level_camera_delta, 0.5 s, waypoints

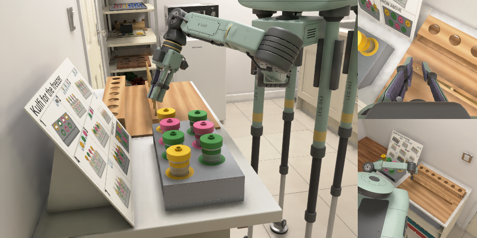R -93 322 1022, -39 87 -31, -62 0 78, 22. Base. Camera 1296, -2 37 93, 100 4 0

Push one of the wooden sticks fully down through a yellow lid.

R500509500500500500478 B500500500
